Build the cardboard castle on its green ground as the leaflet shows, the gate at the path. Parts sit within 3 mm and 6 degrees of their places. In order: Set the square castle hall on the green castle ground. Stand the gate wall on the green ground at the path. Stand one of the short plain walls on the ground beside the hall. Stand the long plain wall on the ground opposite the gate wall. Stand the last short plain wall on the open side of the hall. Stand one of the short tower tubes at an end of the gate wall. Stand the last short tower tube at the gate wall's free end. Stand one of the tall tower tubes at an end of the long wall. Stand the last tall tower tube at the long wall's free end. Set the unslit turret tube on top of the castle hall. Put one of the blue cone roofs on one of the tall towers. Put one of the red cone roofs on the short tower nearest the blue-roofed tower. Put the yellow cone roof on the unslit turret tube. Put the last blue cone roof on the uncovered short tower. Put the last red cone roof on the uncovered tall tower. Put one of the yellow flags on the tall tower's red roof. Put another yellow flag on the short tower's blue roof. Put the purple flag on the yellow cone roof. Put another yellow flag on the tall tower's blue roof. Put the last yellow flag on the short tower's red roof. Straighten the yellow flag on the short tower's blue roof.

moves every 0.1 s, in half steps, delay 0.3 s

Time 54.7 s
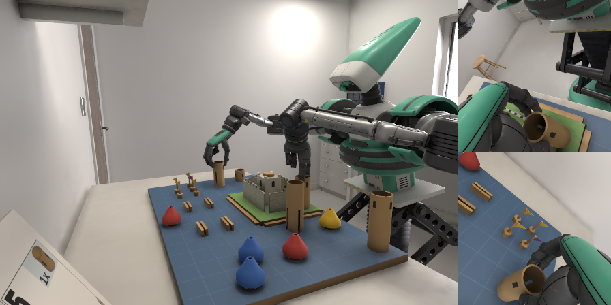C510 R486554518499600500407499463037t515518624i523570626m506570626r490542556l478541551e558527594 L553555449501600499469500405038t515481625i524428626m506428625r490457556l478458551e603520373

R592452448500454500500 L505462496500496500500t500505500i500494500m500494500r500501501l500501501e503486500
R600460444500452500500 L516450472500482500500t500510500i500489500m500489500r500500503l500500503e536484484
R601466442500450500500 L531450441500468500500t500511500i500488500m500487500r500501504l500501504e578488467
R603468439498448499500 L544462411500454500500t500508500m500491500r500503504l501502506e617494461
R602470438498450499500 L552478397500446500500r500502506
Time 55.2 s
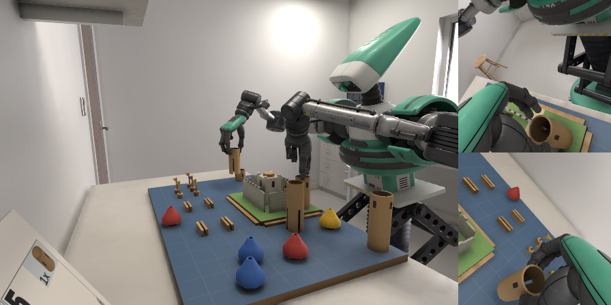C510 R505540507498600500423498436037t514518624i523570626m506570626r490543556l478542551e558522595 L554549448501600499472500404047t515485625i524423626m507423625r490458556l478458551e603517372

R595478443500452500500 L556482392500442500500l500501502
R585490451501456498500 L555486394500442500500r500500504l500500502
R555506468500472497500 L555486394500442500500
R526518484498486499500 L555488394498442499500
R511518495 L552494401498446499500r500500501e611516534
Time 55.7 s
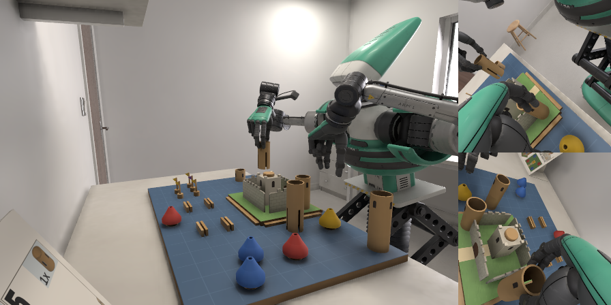C510 R531533491497600499459498409037t514518624i523570626m506570626r490543556l478542551e555520591 L567541423501600500518500402067t515495625i524413626m507412625r490460564l478460557e635517365

R504510498498498499500 L544500411498452499500l501501501
L530512438500466500500
L517522466500482500500
L507516487498494499500
L501506496498498499500
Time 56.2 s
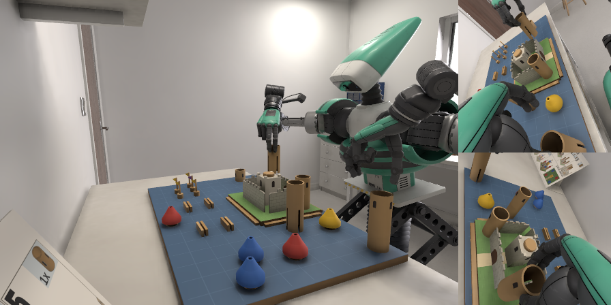C510 R537536488498600498469498405037t514518624i523570626m506570626r490543556l478542551e553522589 L580540397500600501563500422067t515495625i524413626m507412625r490460566l479461559e668520372

hold
hold
R502504501500502500500 L499514502500502500500t500498500i499502500m500503500
R502510501502504501500t502513498m501494498 L499530502t500496500i499504500m500505500
R502516501 L499536502
R503516500 L502532501t500497500i500504500m500505500
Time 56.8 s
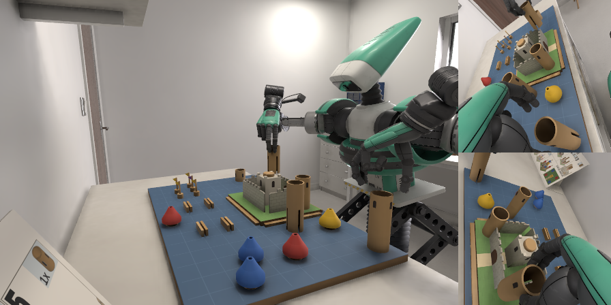C510 R537536488499600498469498405037t514518624i523570626m506570626r490543556l478542551e553522589 L582543394500600500567500426067t515495625i524413626m507412625r490460566l479461560e673521375

R503510500 L502520501t500497500i500504500m500505500
R500504500 L500506500t500497500i500505500m500505500
Lt500496500i500505500m500505500
Lt500496500i500505500m500505500
Lt500496500i500505500m500505500
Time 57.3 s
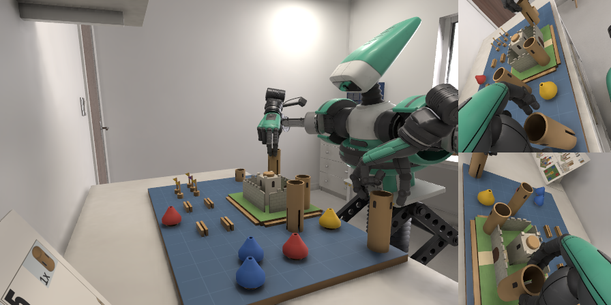C510 R537540488498600499467499406037t515518625i524570626m507570625r490543556l478542551e554523590 L582550395501600501566500425057t515491625i523418626m506419625r490460566l479461560e675521376

Lt500496500i500505500m500505500
Lt500496500i500506500m500505500
Lt500495500i500506500m500505500
Lt500495500i500506500m500505500
Lt500498500i500502500m500501500
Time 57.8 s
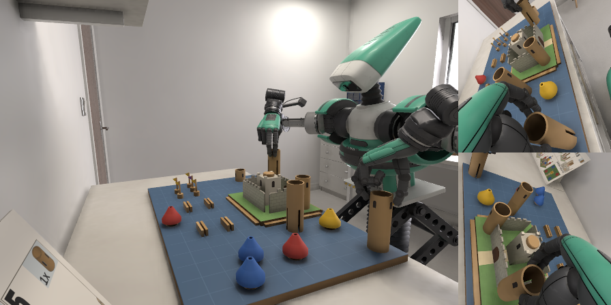C510 R537540488498600499467499406037t515518625i524570626m507570625r490543556l478542551e554523590 L581550394500600500566500425044t515485625i523426626m506427625r490460566l479461560e675521376

R500500500 Lt501493499i500503499m500502499r500500499l500500499
R500512500 Lt501488498i500504498m500504498r500500497l500500497
R500524500 Lt501487498i499506499m500505498l501500497
R500534500498500499500 Li499506499r500500497
R500540500498498499500 Lt501487498i499508499m500507498r500500497l501499497
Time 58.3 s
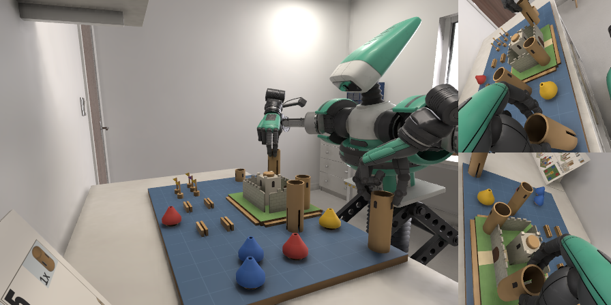C510 R537540488498600499467498406037t515518625i524570626m507570625r490543556l478542551e554523590 L581550394500600500566500425038t515483625i524430626m506430626r490460566l479461559e675521376

R500542500
R501538498 Lr500500497
R501528498 Lr500500497l500500498
R500518500
R500508500 Lr500499497l500500498
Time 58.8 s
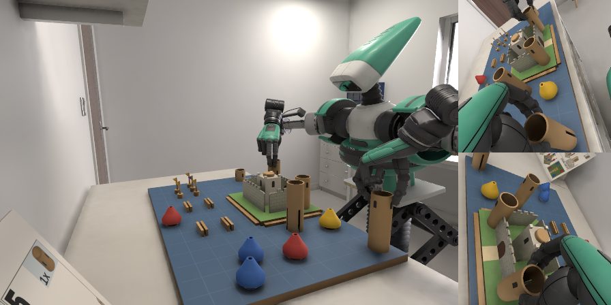C510 R537550488499600499468498405037t515518625i524570626m507570625r490543556l478542551e555527591 L581550394500600500566500425036t515482625i524431626m507431625r490460561l479460555e675521376

hold
R500500500
Lr499499499l500499499
Rt501510499i499495499m499496499 L500496500
Rt500503500i500498500m500499500 L499480502
R500496500t500499500i500501500m500501500 L498456503r500498499l500499499
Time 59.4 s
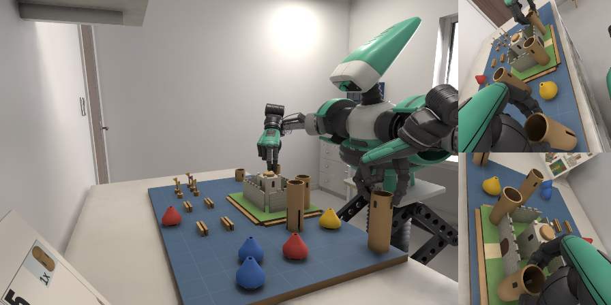C510 R537554488498600499468498405037t515518625i524570626m507570625r490543556l478542551e556529592 L581550394500600501566500425036t515482625i524431626m507431625r491459557l479460552e675521376

Rt500499500i500501500 L487426511500502500500
R500494500t500498500i500502500m500502500 L473404520
R500480500t500498500i500503500m500503500 L454400536500502500500
R496464505t500495500i500507500m500507500r500499501l500499501 L438408549500504500500
R486454527500508500500t500491499i500512499m500512499r500499502 L425424559500504500500
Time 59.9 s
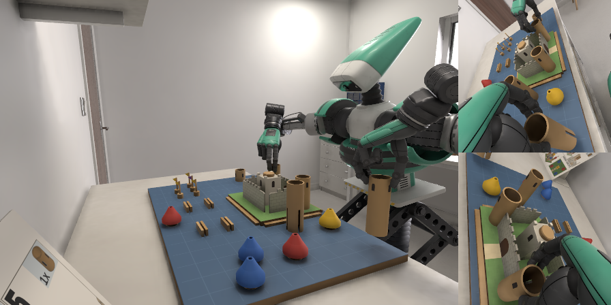C510 R537553488498600499468498405040t515516625i524571626m507571626r490543556l478542551e556528592 L579538396500600500565500424036t515482625i524431626m507431625r490457556l478458551e672520374

R470454552500516500500t500489499i500514499m500514499r500498506l501498505e525474533 L415440567500504500500
R457480577500524500500t500494500m500510500r500499504l501499504 L408454572500504500500
R448512593500528500500i500505500r500497504 L406464575500506500500e372472506
R446532599501528498500r500498503l501499503 L405472577499506502500e383468519
R446538599501528498500r500499503 L404482578499504502500e389470531
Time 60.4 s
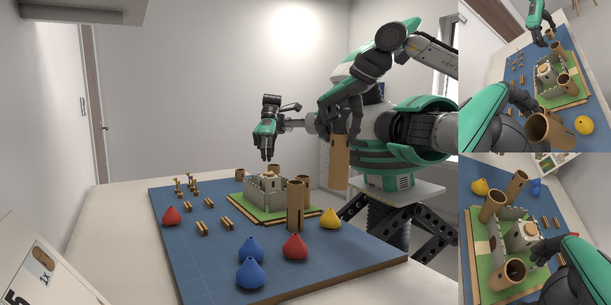C510 R532544495498600499461498408064t515506624i524585625m507585625r490541560l478540554e558524595 L560518410501600500563500422036t515482625i524431626m507431625r490457556l478458551e641515365

R446542595500528500500r500500502l501499503 L403502576500504503500
R445540593502528501500r500500502l500500502 L405522570500506503500
R450540590502528501500r500501502 L422556557
R454536580502526501500 L445578542
R468530558500518500500 L472572519
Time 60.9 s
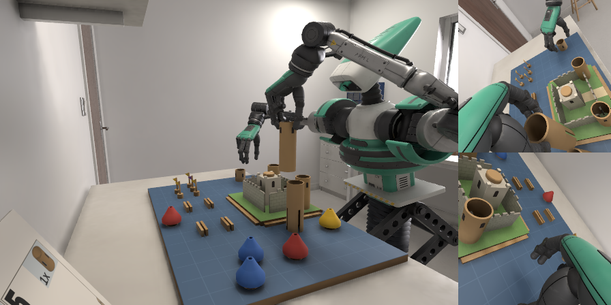C510 R518553521499600499438498422068t514505625i524588625m507588626r490539564l479538558e576523609 L534514431501600500559499419036t515482625i524431626m507431625r490457556l478458551e609508371

R481522533500510500500l500500501 L492552504e507516493
R492512514 L500528497502502501500e510508493
R499504504502502501500 L501512498500502500500e505504496
L500504500e500502500
Le500500500
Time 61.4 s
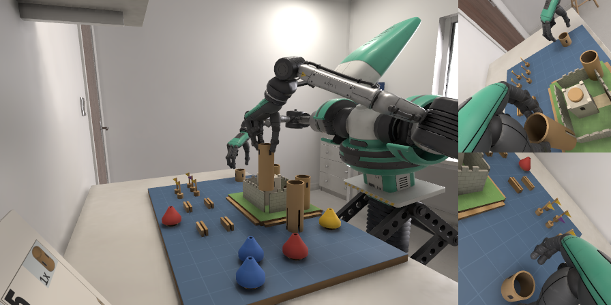C510 R508561537499600499425499433068t514505625i524588625m507588626r490540566l479539559e585521614 L524529438501600500558500418036t515482625i524431626m507431625r490457556l478458551e600512375

hold
hold
hold
R501514498t501502500i500497500m500497500 L500504497503498500500
R501528498500502500500t501504500i500495500m500495500 L499508494503496500500
R500534500i500495500 L499512494
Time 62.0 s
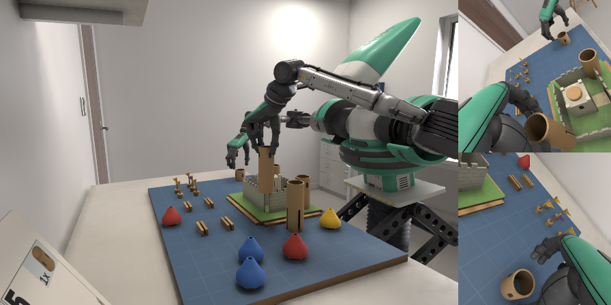C510 R508561538498600500425499434068t514505625i524588625m507588626r490540566l478539560e586521614 L524530438501600500557500418036t515482625i524431626m507431625r490457556l478458551e600512375

R500532500t500504500i500495500m500495500 L501514498
R500520500t500504500i500495500m500495500 L502510501
Rt500504500i500495500m500495500
Rt500504500i500495500m500494500 L500500500
Rt500504500i500495500m500494500
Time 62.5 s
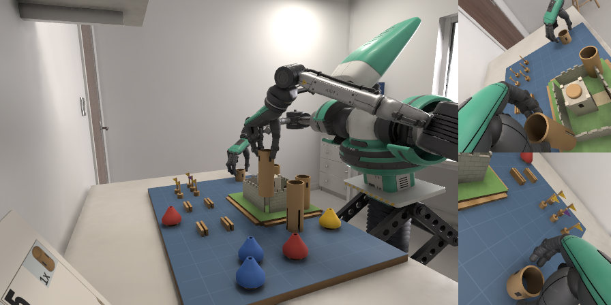C510 R508569537498600500425499434058t515510625i524582625m507582626r490540566l478539560e586522614 L524533438501600501559500419036t515482625i524431626m507431625r490457556l478458551e601514374

Rt500504500i500495500m500494500
Rt500504500i500495500m500494500
Rt500504500i500495500m500494500
Rt500505500i500495500m500494500
Rt499500500i500495500m500500499
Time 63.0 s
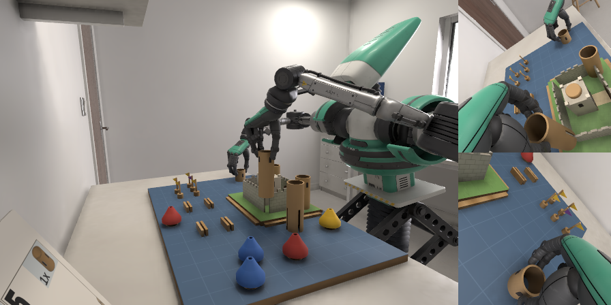C510 R508569537498600500425499434043t515516625i524574625m507573626r490540566l478539560e586522614 L524533438501600501559500419036t515482625i524431626m507431625r490457556l478458551e601514374

Rt500502500i500499500m500498499
Rt500507499i500498500m499496499r500500499l500500499 L500500500
Rt501512498i499497499m499494499r500500497l501500497 L500512500
Rt501511499 L500524500
Rt501510499i499495499m500494499r500500497l501501497 L500534500
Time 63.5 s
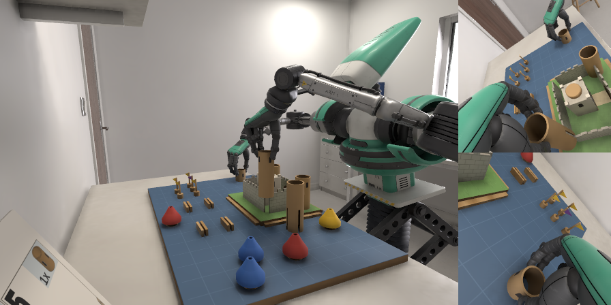C510 R508569537498600500425499434040t515516625i524570626m507570625r490540566l478539560e586522614 L524533438501600501559500419036t515482625i524431626m507431625r490457556l478458551e601514374

Rm500494498r500500497l501501497 L502540501501500498500
L502542501
Rr500500497l500500498 L500538500
Rt500510498r500500497l500500498 L500528500
L500518500
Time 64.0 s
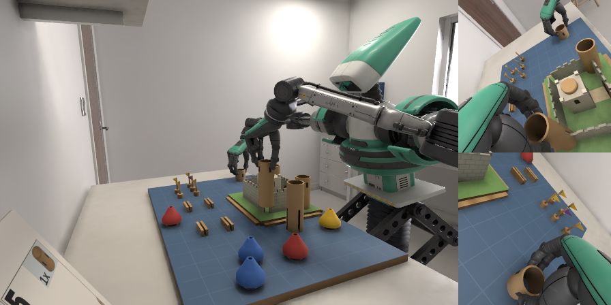C510 R508569537498600500425499434037t515517625i523570626m506569626r490540561l479540555e586522614 L524541438502600502559500419036t515482625i524431626m507431625r490457556l478458551e602517373

L500508500
Rr500501499l500501499
hold
hold
Rr499501499l500501499 L500498500t501493499i499504499m500503499
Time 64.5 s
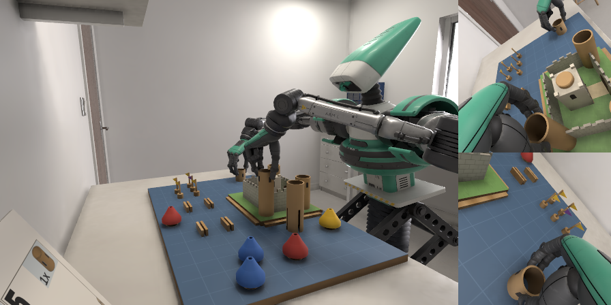C510 R508569537498600500425499434037t515517624i523569626m506569626r491540558l479540553e586522614 L524547438502600502559500419036t515482625i524431626m507431625r490457556l478458551e603519372

L500496500t500499500i500501500m500501500
Lt500501500i500499500m500499500
Rt499510499r500501499 L502494501t500501500i500498500m500498500
L502478501t500502500i500497500m500497500e499482502
L505460496t500502500i500497500m500497500e499478502
L524450473497496500500t500507500i500489500m500490500r500501504l500501503
L546456450497492500500t500511500i500485500m500486500
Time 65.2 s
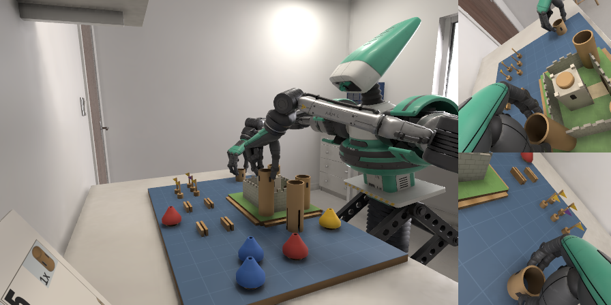C510 R508569537498600500425499434037t515517624i523569626m506569626r490542557l478541552e586522614 L524547438502600502559500419040t515484625i524429626m507429625r490457556l478458551e603519372

L563482430499490502500m500487500r500502507l501502506
L568516426499488502500t500504500l500501504
L554530443r500500503l500500503
Rt501511499r500501500 L533528465498496499500r500500502l500500502
L513516485r500500502
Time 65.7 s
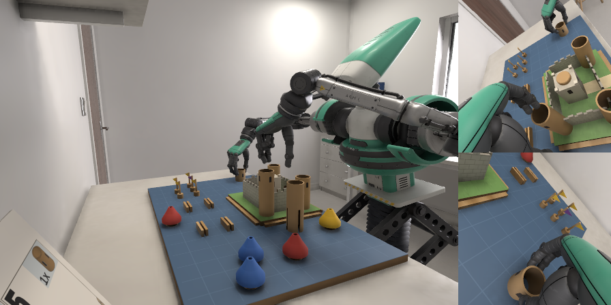C510 R508569537498600500425499434037t514517624i523569626m506569625r490542557l478541551e586522614 L533537428501600500563500422064t515494625i524414626m507415626r490458560l478460554e613516368

Rr500501499
Rt501511498 Ll501500501
Lr500501501
L500502500t500499500m499503500l501500501
L500514500502498501500t500497500i500503500m499505500
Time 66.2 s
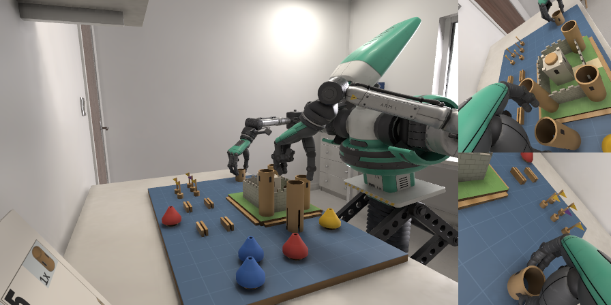C510 R508569537498600500425499434037t514517625i523569626m506569625r490543556l478541551e586522614 L541543420501600500566499425067t515495625i524413626m507412626r490459565l478461558e626518365

L500530500
L500536500t500497500m500505500
L500534500t500497500i500503500m500505500
L501520498t500497500m500505500
Lt500497500i500503500m500505500
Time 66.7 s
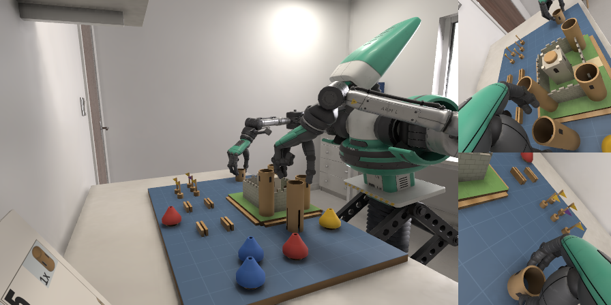C510 R508569537498600500425499434037t515517624i523569626m506569625r490543556l478541551e586522614 L541546420500600500567500425062t515493625i524415626m506416626r490460566l479461559e627519365

Lt500496500i500504500m500505500
Li500504500m500505500
Lt500496500i500505500m500506500
Lt500496500i500506500m500506500
Lt500496500i500506500m500506500
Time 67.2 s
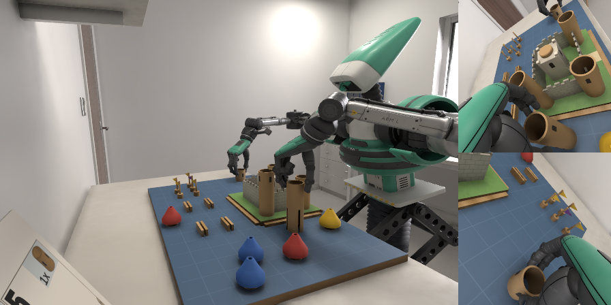C510 R508569537498600500425499434037t515517624i523569626m506569625r490543556l478541551e586522614 L541551420500600500567500425052t515488625i524419626m506424626r490460566l479461559e628520365

Lt500495500i500507500m500506500
Lt500500499i500507499m500500499
Li500508499
L500496500i500507499
L500480500t500493500i499502500m500504500
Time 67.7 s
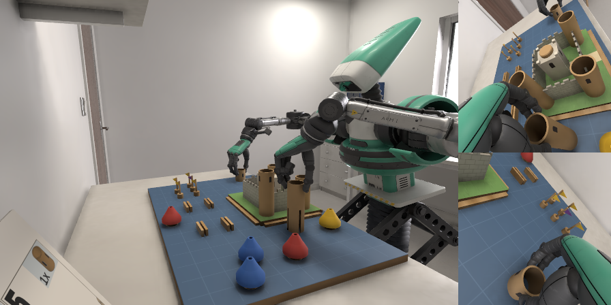C510 R508569537498600500425499434037t515517624i523569626m506569625r490543556l478541551e586522614 L541551420500600500567500425040t515484625i524427626m506431626r490460566l479461559e628520365

L499460502t501487499i499502499m500506499r500500498l500500498
L496430505500498500500t501490500i499500500m500504500r500500497
L496404509500492500500i499503499m500503499l500500497e468472507
L492388519500484500500m500504499r500500497e459466510
L486386529500478500500t500491499i499505499m500505498r500500497l500500498e448462514
